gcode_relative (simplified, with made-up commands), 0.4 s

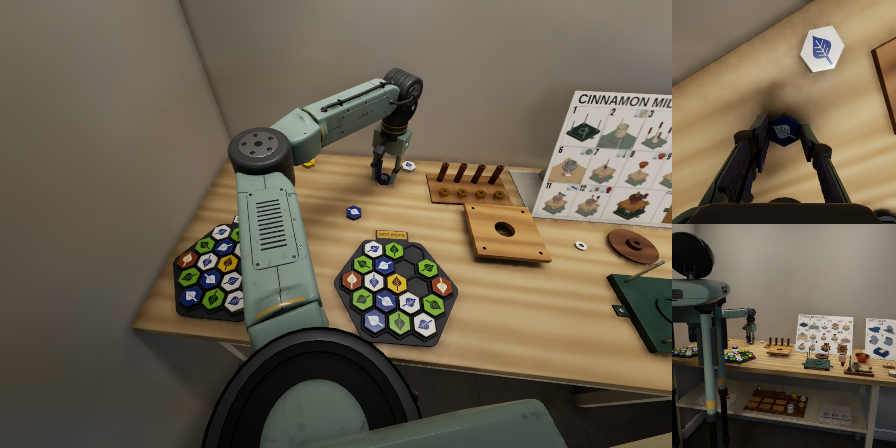R 786 -257 26, 0 0 -100, -69 -73 0, 39. Base. Head -10 52. Camera 230 -13 541, 61 -11 -79, -17 -98 0

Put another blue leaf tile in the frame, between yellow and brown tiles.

G91 G1 X-27.5 Y2.5 Z36.0 A0.0 B-0.1 C-2.0 S30.4
